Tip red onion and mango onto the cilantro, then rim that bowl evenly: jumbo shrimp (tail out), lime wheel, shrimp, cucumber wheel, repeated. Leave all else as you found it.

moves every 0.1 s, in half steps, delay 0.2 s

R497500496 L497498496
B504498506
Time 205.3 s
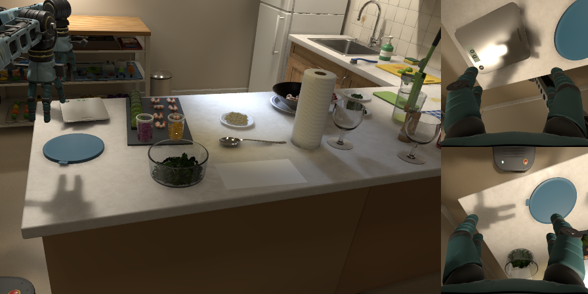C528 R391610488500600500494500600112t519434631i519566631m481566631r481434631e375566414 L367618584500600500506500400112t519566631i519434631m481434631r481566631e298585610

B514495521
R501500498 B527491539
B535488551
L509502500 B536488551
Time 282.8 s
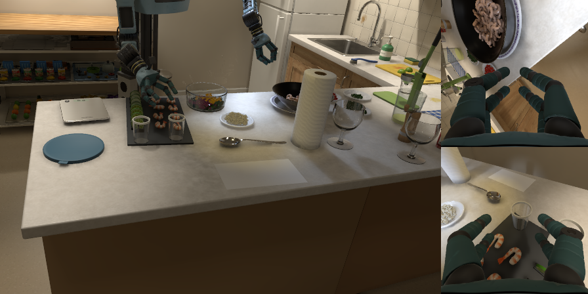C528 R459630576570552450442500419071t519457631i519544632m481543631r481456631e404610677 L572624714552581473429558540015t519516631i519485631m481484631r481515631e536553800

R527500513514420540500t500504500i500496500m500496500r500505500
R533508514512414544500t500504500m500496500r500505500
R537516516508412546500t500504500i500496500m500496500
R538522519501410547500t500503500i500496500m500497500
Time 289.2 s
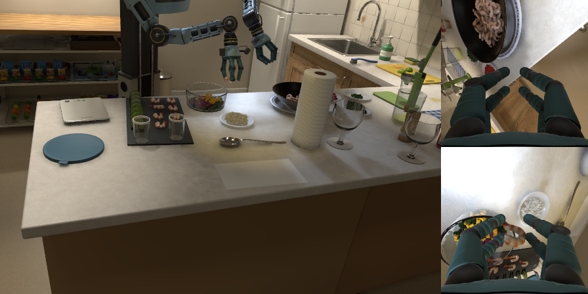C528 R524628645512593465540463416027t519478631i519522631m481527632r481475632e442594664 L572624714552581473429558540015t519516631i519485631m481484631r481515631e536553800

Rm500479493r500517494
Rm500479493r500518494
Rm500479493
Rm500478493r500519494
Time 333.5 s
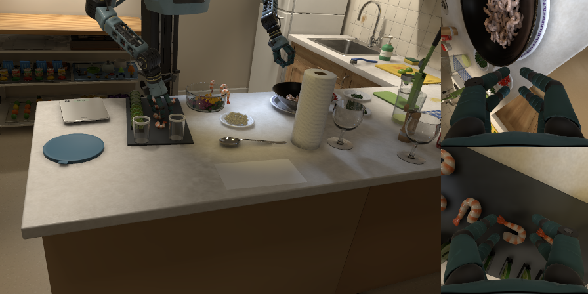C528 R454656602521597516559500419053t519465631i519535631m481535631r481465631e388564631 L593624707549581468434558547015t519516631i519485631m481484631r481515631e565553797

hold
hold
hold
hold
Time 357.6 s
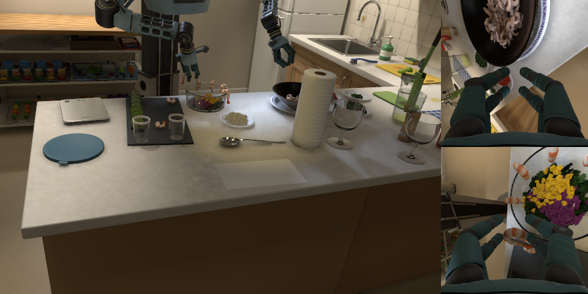C528 R478631654511588545540538416033t519475631i519524630m481528631r481472631e396570630 L593624707549581468434558547015t519516631i519485631m481484631r481515631e565553797

hold
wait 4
R501512498
R504524496498502499500
R506532496
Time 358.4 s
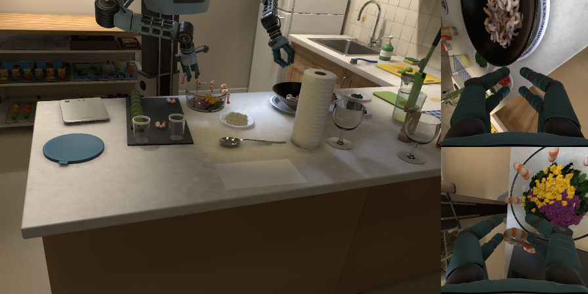C528 R478631654511588545540538416033t519475631i519524630m481528631r481472631e396570630 L593624707549581468434558547015t519516631i519485631m481484631r481515631e565553797

R505532498
R503530499
R503530499
R502526501
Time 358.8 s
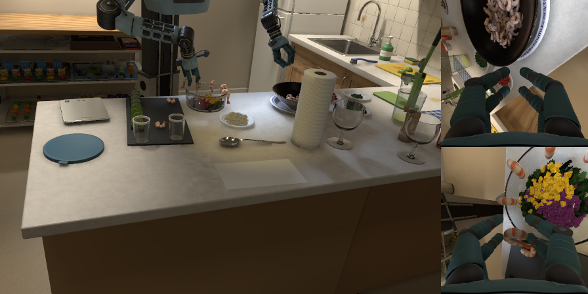C528 R479637653512589545539537416033t519475631i519524630m481528631r481472631e398572631 L593624707549581468434558547015t519516631i519485631m481484631r481515631e565553797

R504524502
hold
R500508500
hold
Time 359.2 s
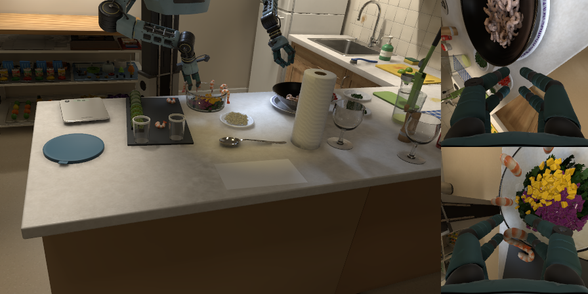C528 R480641653512589545539537416033t519475631i519524630m481528631r481472631e399574631 L593624707549581468434558547015t519516631i519485631m481484631r481515631e565553797

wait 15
Rt500498500i500502500m500498499r500501499
Rt500494500i500507500m500503500r500497500
Rt500491500i500510500m500507500r500493500
Rt500492500m500507500
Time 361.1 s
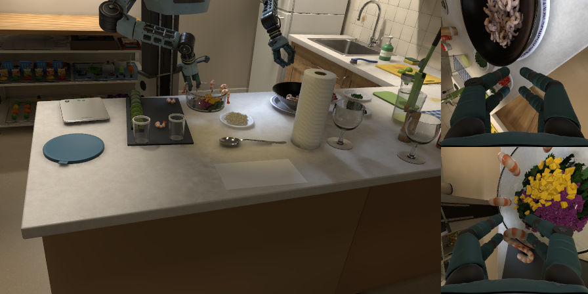C528 R480642653512589545539537416037t519473631i519526630m481528631r481471631e399574631 L593624707549581468434558547015t519516631i519485631m481484631r481515631e565553797

hold
hold
hold
R497496501
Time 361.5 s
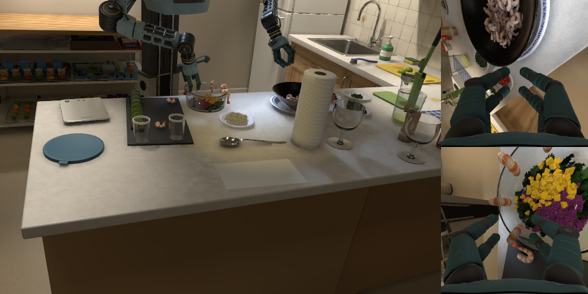C528 R480642653512589545539537416053t519465631i519534630m481535631r481466631e399574631 L593624707549581468434558547015t519516631i519485631m481484631r481515631e565553797

R496482494
R494466481
R499458448490496502500
R500462415479490505500
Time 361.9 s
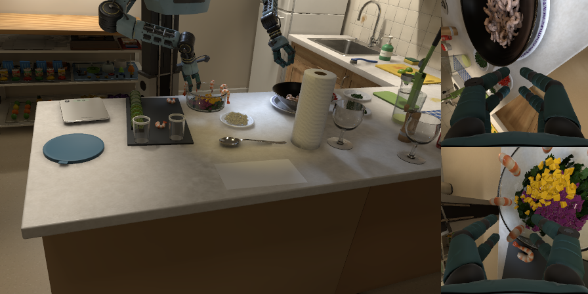C528 R480639652512589545539537416053t519465631i519534630m481535631r481465631e398573631 L593624707549581468434558547015t519516631i519485631m481484631r481515631e565553797

R473486402462482508500
R433512411448476510500
R393538451442474509500
R374554493445476506500
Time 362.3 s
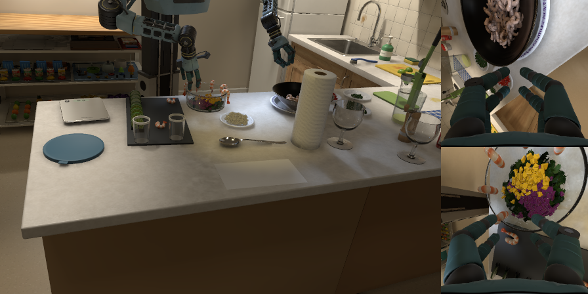C528 R476636637506595529545524414053t519465631i519534630m481535631r481465631e398569629 L593624707549581468434558547015t519516631i519485631m481484631r481515631e565553797

R387556529460482505500
R417550541472488502500
R453536537
R476522522493496501500
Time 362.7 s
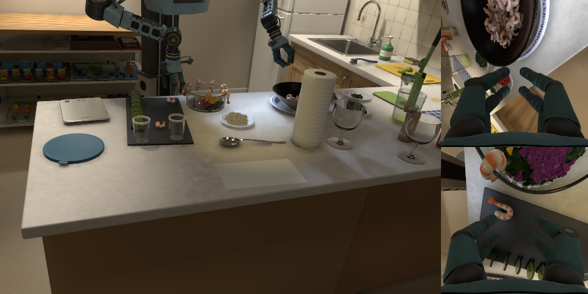C528 R457645638501600503555502416053t519465631i519534630m481535631r481465631e386563632 L592623707549581468434559547015t519516631i519485631m481484631r481515631e565553797

R490510511
hold
hold
hold
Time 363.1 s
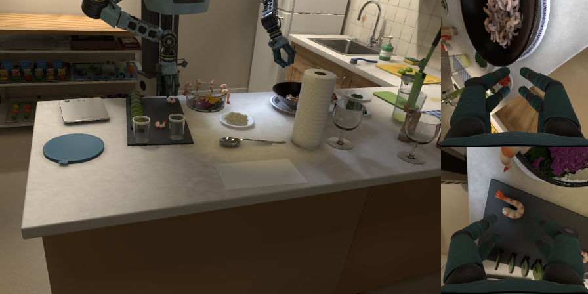C528 R455648640501600500556500417053t519465631i519534630m481535631r481465631e384563633 L593624707549581468434558547015t519516631i519485631m481484631r481515631e565553796

hold
hold
R500518500500502500500
R498536499499502502500
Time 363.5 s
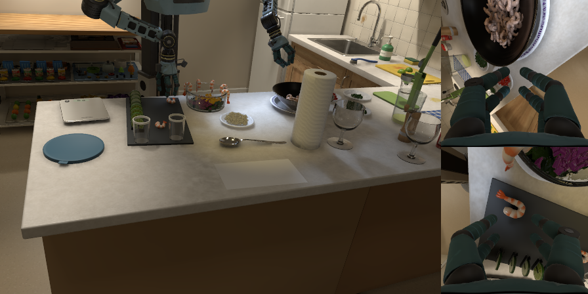C528 R454648640500600500556500417053t519465631i519534630m481535631r481465631e384563633 L593624707549581468434558547015t519516631i519485631m481484631r481515631e565553797

R497550501
R497552501
R497544501
R497534501
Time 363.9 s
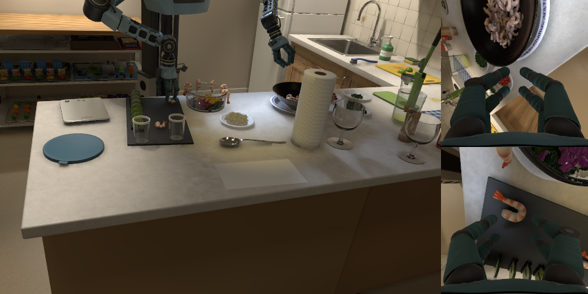C528 R454655640500600500555500417053t519465631i519534630m481535631r481465631e386567634 L593624707549581468434558547015t519516631i519485631m481484631r481515631e565553797

hold
hold
hold
Ri500501501
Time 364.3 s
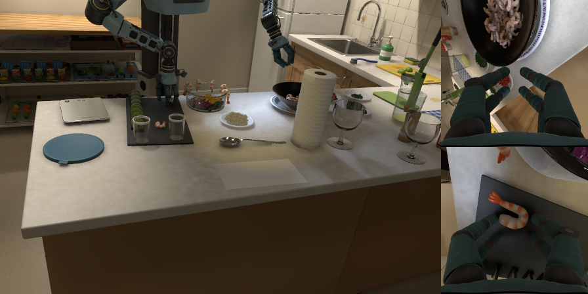C528 R454659640500600500555500417053t519465631i519534630m481535631r481465631e387569634 L593624707549581468434558547015t519516631i519485631m481484631r481515631e565553797

hold
Rt500500501m500500501
Rt500512500i500488500m500488500r500512500
hold
Rt500511500m500488500r500511500
Rt500502499i500495499m500496499r500503499
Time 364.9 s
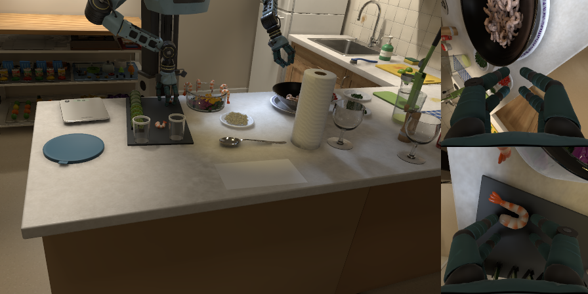C528 R454659640500600500555500417040t519472631i519529631m481529631r481473631e387568634 L593624707549581468434558547015t519516631i519485631m481484631r481515631e565553796

R497502501i500495499r500501499
Rt500504499i500491499m500497499r500504499
hold
hold
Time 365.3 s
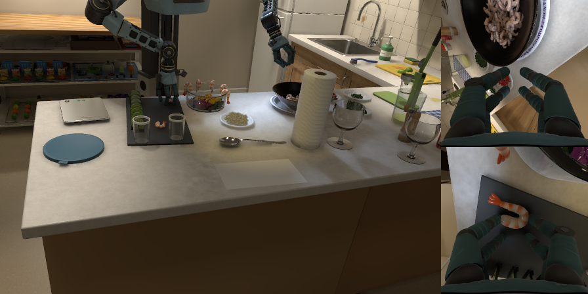C528 R455659640500600500555500417039t519473631i519528631m481524630r481477630e387568634 L593624707549581468434558547015t519516631i519485631m481484631r481515631e565553796

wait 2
R496490503
R496478503501498503500
R505458494499486502500
R516444481497468501500
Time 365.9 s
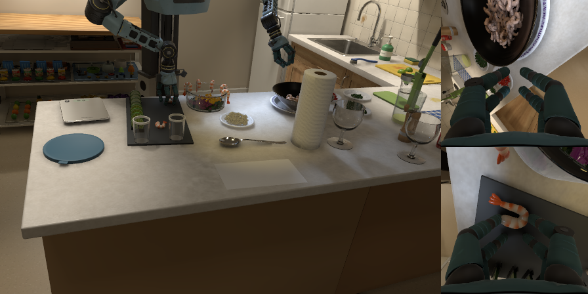C528 R454658640500600500555500417037t519474631i519527631m481522630r481480630e386568634 L593624707549581468434558547015t519516631i519485631m481484631r481515631e565553797

R531438469492440498500
R545438460490416497500e520484483
R550446458488402496500e522486482
R550452462487396494500
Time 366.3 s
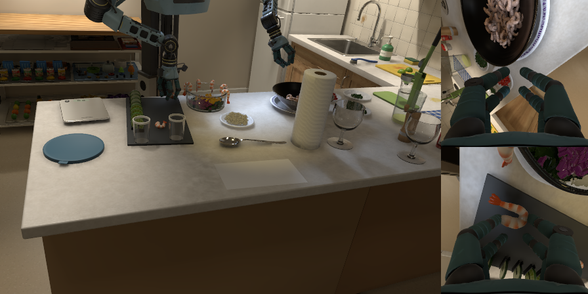C528 R458649637500600497572498430037t519474631i519527631m481522630r481480630e387565632 L593624707549581468434558547015t519516631i519485631m481484631r481515631e565553797

R547460468489394490500
R545462473490392488500
R540468478491392487500
R538470481493392488500
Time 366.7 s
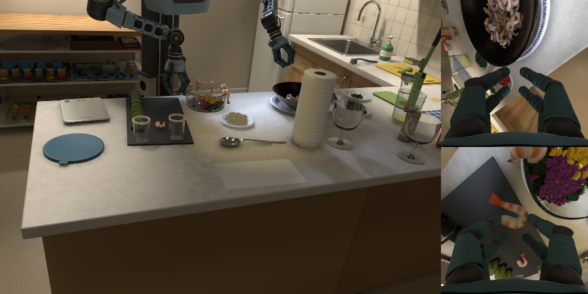C528 R466642630507599493598492484036t519474631i519527631m481522630r481480630e390563630 L593624707549581468434558547015t519516631i519485631m481484631r481515631e565553797

R535474484495394487500
R533476487498394486500
R531478491499394484500
R529480495502392483500
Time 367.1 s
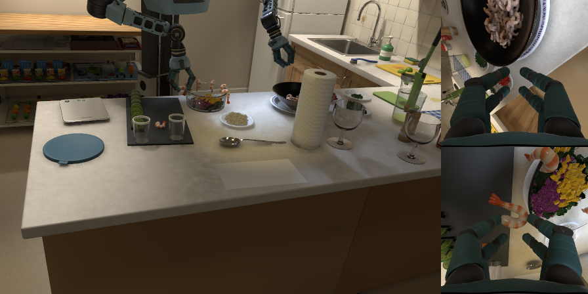C528 R473637627518598497588485544036t519474631i519527631m481522630r481480630e390561629 L593624707549581468434558547015t519516631i519485631m481484631r481515631e565553797

R526482497504392484500
R524484501507392486500
R522484504509394487500
R521486508508394488500
